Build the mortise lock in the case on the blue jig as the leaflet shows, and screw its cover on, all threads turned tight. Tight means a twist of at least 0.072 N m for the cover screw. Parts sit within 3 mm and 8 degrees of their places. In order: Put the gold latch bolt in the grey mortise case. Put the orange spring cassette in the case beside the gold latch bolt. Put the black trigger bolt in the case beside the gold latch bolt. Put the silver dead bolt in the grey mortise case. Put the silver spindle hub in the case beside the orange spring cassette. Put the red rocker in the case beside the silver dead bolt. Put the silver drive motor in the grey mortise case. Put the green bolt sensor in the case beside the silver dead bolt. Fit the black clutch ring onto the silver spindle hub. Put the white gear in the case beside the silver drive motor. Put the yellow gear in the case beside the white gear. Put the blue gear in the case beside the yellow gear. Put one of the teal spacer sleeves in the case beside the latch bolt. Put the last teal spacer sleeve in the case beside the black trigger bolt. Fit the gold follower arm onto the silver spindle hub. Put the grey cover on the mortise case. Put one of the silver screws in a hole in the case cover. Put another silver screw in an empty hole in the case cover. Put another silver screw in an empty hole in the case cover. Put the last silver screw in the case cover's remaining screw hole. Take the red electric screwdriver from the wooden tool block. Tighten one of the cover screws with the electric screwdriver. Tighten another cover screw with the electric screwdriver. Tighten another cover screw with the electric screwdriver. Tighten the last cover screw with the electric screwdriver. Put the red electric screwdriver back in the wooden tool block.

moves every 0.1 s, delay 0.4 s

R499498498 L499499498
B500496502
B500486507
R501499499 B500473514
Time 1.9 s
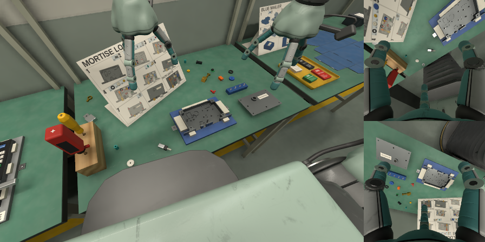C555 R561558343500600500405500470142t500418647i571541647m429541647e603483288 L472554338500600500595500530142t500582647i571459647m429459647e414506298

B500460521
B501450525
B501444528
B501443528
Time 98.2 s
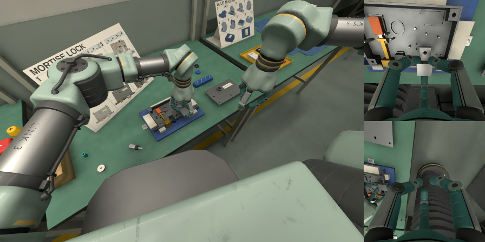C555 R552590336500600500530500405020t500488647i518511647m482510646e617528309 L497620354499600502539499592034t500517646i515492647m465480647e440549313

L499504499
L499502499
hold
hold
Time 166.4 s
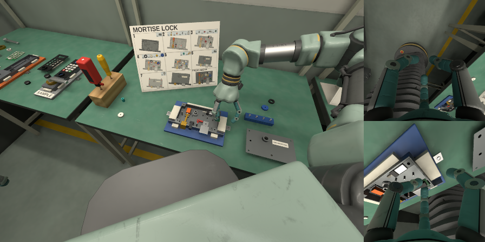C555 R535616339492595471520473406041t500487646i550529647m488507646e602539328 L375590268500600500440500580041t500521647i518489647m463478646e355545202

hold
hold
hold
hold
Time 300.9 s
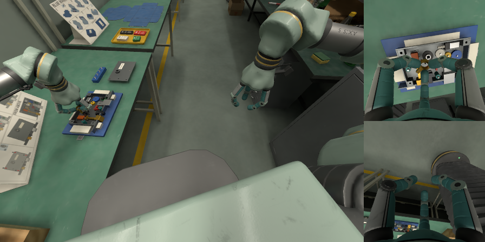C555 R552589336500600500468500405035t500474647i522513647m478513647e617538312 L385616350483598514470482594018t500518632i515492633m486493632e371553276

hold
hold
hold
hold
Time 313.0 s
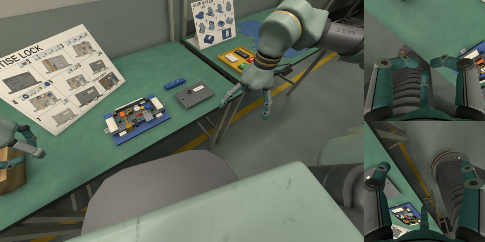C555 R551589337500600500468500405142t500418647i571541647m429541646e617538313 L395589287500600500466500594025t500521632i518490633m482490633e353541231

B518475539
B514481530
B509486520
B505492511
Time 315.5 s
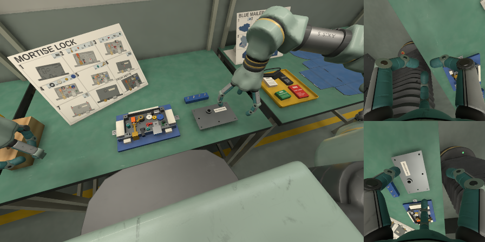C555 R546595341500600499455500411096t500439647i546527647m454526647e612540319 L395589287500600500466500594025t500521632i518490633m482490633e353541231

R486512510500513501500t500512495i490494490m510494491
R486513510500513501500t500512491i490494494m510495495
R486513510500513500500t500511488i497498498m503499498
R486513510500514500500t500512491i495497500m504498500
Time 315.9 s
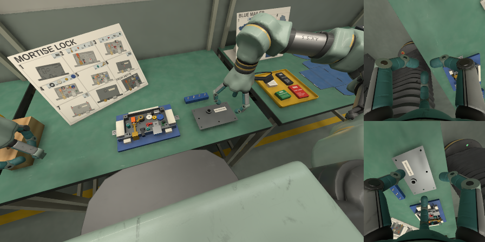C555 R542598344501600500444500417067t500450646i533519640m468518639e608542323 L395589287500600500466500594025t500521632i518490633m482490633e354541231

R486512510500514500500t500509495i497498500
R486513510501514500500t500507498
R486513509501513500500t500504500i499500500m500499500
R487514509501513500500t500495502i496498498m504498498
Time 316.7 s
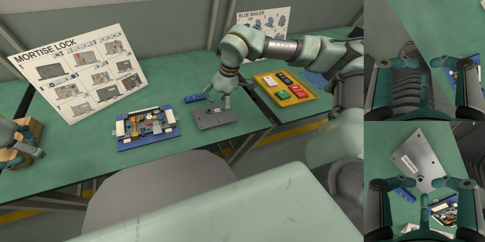C555 R533607351500600500423500436034t500474633i521512633m479512633e600548330 L395589287500600500466500594025t500521632i518490633m482490633e354541231

R491518506500513501500
R493518504501511501500
R496517503501509500500
R498515502
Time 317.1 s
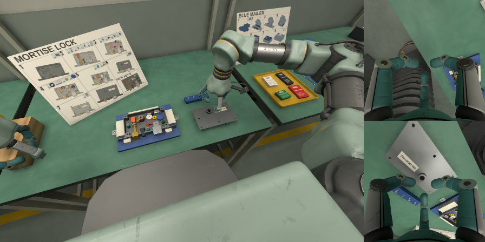C555 R530611353500600500416500445033t500473633i520512632m479511633e597550331 L395589287500600500466500594025t500521632i518490633m482490633e354541231

R499513500500503500500
R499510500
R500507499
hold
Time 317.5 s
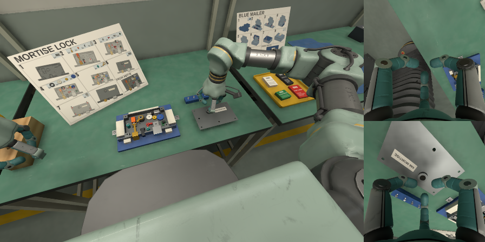C555 R527616355500600500410500456032t500476633i521512633m480512633e594554332 L395589287500600500466500594025t500521632i518490633m482490633e354541231

hold
hold
hold
hold
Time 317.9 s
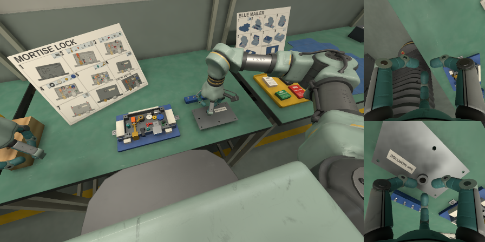C555 R527620355500600500409500458032t500476633i521512633m480512633e594556333 L395589287500600500466500594025t500521632i518490633m482490633e354541231

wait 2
R501500500
R503501501
R504503501501501500500
R504505501
R503506500
R502507499
R501507499
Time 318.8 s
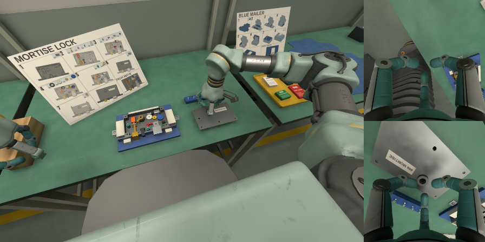C555 R527621355500600500409500458032t500476633i521512633m480512633e594557332 L395589287500600500466500594025t500521632i518490633m482490633e354541231

R501508499
R500508499
R500507499
R500507499
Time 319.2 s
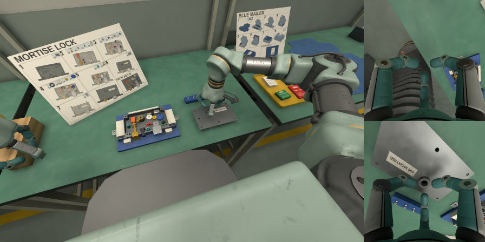C555 R528623356500600501409500459032t500476633i521512633m480512633e594558332 L395589287500600500466500594025t500521632i518490633m482490633e354541231

R501507499
R501506499
hold
R501499499
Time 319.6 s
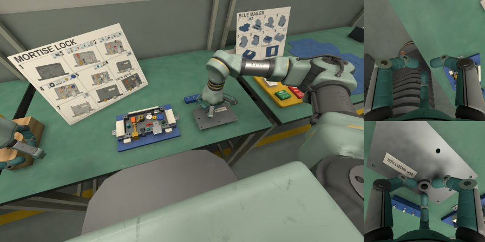C555 R528625356500600500409500459032t500476633i521512633m480512633e594559332 L395589287500600500466500594025t500521632i518490633m482490633e354541231

Rm499500500
hold
hold
hold
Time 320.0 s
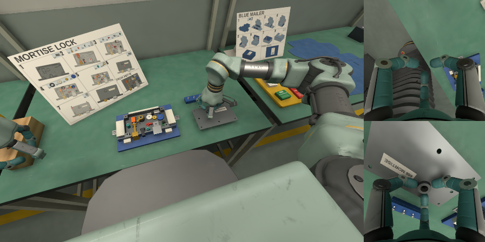C555 R528627356500600501409500459032t500476633i521512632m480512633e594560332 L395589287500600500466500594025t500521632i518490633m482490633e354541231

hold
Rt500502500i498499501m502499500
Rt500505500i496497500m504498500
R500500499
R500501500t500504500i496497500m504497500
Rt500498500i496498500m504497500
R500501499i500501500m504497500
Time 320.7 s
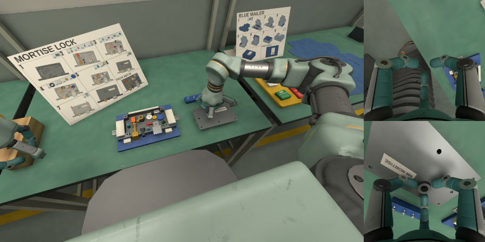C555 R528627356500600501409500459028t500478633i519511633m481511633e594560332 L395589287500600500467500594025t500521632i518490633m482490633e354541231

Rt500504497i494497496m505497496
Rt500510494i487493491m512494491
Rt500515491i481490485m518490485
R501501499i482490487m517491487
hold
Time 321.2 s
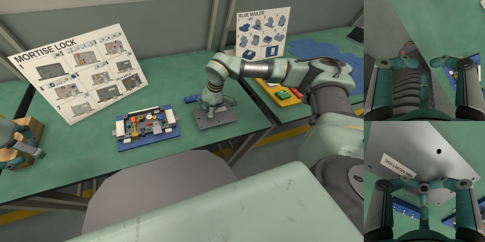C555 R528627356500600501409500459024t500478633i517509633m484508633e594560332 L395589287500600500466500594025t500521632i518490633m482490633e354541231

hold
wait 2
R501502499
hold
hold
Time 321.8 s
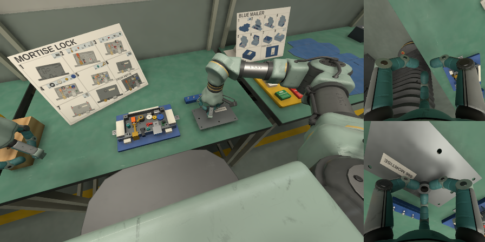C555 R528627356500600501409500459021t500481631i516509631m485508631e594560332 L395589287500600500466500594025t500521632i518490633m482490633e354541231

R501501499
R501499499
R501494499
R500486499
R496474499
R489463499500500500500
R474459498
R457461497
R439471497499500499500
R427481497
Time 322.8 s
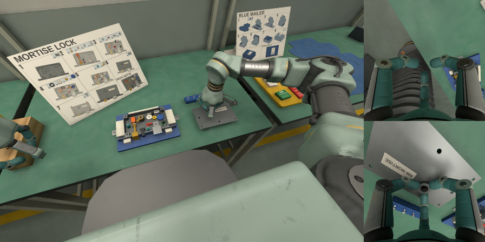C555 R528625355500600500409500459021t500481632i516509632m485508632e594559332 L395589287500600500467500594025t500521632i518490633m482490633e354541231

R420490496
R417495496499500499500
R416497495
R415497495500500499500
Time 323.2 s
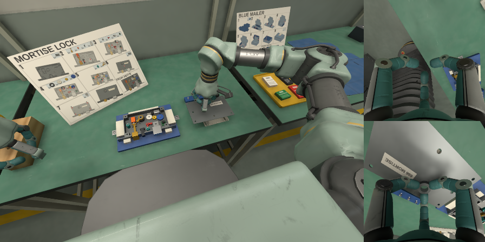C555 R518614355500600500409500459021t500481632i516509632m485508632e586554337 L395589287500600500466500594025t500521632i518490633m482490633e353541231

R415497495500500499500
R416497496500500499500
R416498496i481491486
R417498496500500499500
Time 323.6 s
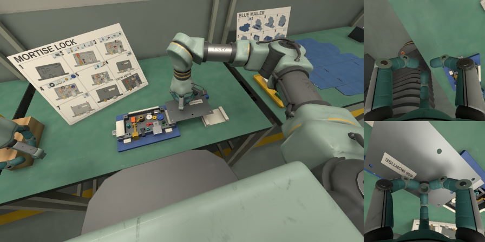C555 R491613354501600499409501459021t500481632i516509632m485508632e557554345 L395589286500600500467500594025t500521632i518490633m482490633e354541231

R420501495
R427504496
R443511496500500500500
R460517498
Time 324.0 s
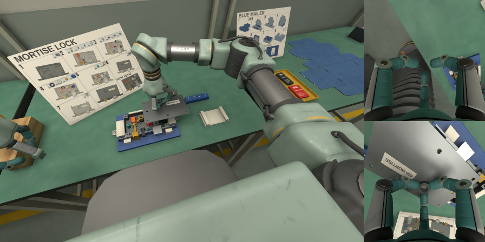C555 R466613353503600499409502459020t500481632i516509632m485508632e531554343 L395589286500600500466500594025t500521632i518490633m482490633e354541231

R478517498
R491513499m518492487
hold
hold
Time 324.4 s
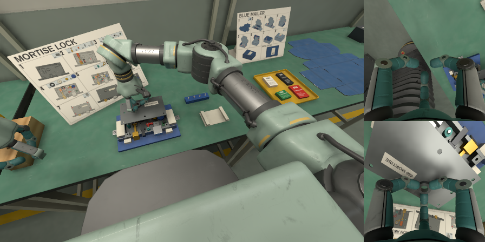C555 R445615352504600498409503459020t500481632i516509632m485508632e510554337 L396589286500600500466500594025t500521632i518490633m482490633e354541231

hold
R501498499
hold
hold
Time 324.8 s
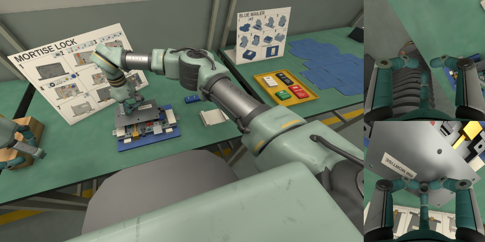C555 R441619352503600498409502459020t500481632i516509632m485508632e507556335 L396589286500600500466500594025t500521632i518490633m482490633e354541231

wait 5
R502497498
hold
hold
R502497499
Rt500513491m518493488
hold
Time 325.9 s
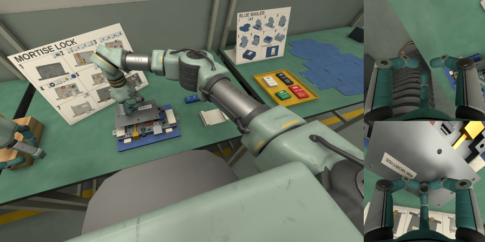C555 R441620352503600499409502459020t500481632i516509632m485508632e507557335 L396589286500600500466500594025t500521632i518490633m482490633e354541231

R502497499
hold
R502497499
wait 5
R505498497
R508498494
R512498491
